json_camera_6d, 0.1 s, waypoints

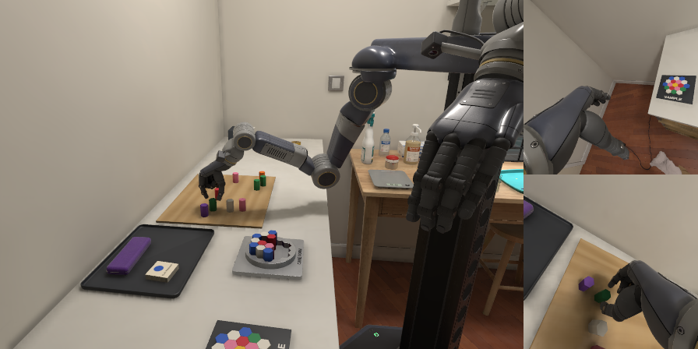R -162 70 1153, 1 94 34, -93 -12 36, 19, tips 15 23 124, 15 70 126, 6 44 74, -10 40 66, -21 39 60. L 215 29 408, 1 94 35, 79 -22 58, 96, tips 15 12 123, 21 -106 124, 4 -106 125, -13 -107 122, -28 -104 102. Base. Camera 522, -1 -94 -34
{"right": {"position": [-0.162, 0.070, 1.153], "rotation": [-0.377, 0.318, -0.870, -0.926, -0.122, 0.357], "gripper": 0.019, "thumb": [0.015, 0.023, 0.124], "index": [0.015, 0.070, 0.126], "middle": [0.006, 0.044, 0.074], "ring": [-0.010, 0.040, 0.066], "little": [-0.021, 0.039, 0.060]}, "left": {"position": [0.215, 0.029, 0.408], "rotation": [-0.618, -0.266, 0.740, 0.786, -0.221, 0.577], "gripper": 0.096, "thumb": [0.015, 0.012, 0.123], "index": [0.021, -0.106, 0.124], "middle": [0.004, -0.106, 0.125], "ring": [-0.013, -0.107, 0.122], "little": [-0.028, -0.104, 0.102]}, "base": [0.000, 0.000, 0.000]}

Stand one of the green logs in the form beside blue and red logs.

{"right": {"position": [-0.162, 0.082, 1.158], "rotation": [-0.364, 0.327, -0.872, -0.932, -0.119, 0.344], "gripper": 0.019, "thumb": [0.015, 0.023, 0.124], "index": [0.015, 0.070, 0.126], "middle": [0.006, 0.044, 0.074], "ring": [-0.010, 0.040, 0.065], "little": [-0.021, 0.039, 0.060]}, "left": {"position": [0.214, 0.029, 0.408], "rotation": [-0.618, -0.266, 0.740, 0.786, -0.220, 0.578], "gripper": 0.096, "thumb": [0.015, 0.012, 0.123], "index": [0.021, -0.106, 0.124], "middle": [0.004, -0.106, 0.125], "ring": [-0.013, -0.107, 0.122], "little": [-0.028, -0.104, 0.102]}, "base": [0.000, 0.000, 0.001]}
